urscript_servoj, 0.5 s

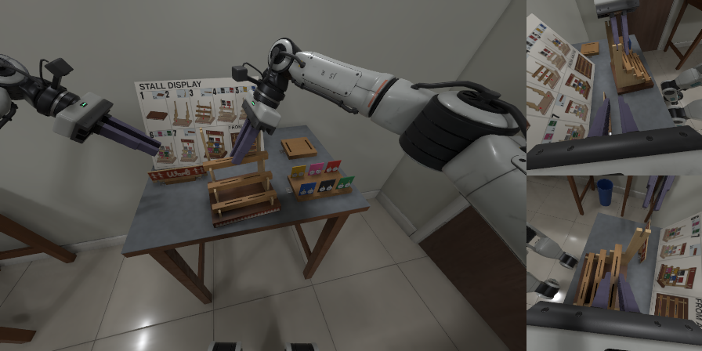R joints 95 4 -85 49 -63 83 -63, 541 81 944, -16 48 -86, 95 32 0, 17. L joints 70 57 -45 72 -68 92 -61, 545 301 972, 15 -69 -70, -98 -22 0, 20. Torso joints 275. Base. Head 1 44. Camera 152 1 1248, 72 1 -69, 1 -100 0
servoj([1.6620, 0.0665, -1.4874, 0.8580, -1.0912, 1.4490, -1.0967]) # right
rq_move(221) # right
servoj([1.2137, 0.9995, -0.7910, 1.2593, -1.1839, 1.6141, -1.0669]) # left
rq_move(216) # left
set_torso([0.275])
set_base([0.000, 0.000, 0.0000])
set_head([0.0097, 0.7670])

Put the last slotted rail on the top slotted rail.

servoj([1.6530, 0.0690, -1.4904, 0.8626, -1.0951, 1.4408, -1.0982]) # right
rq_move(201) # right
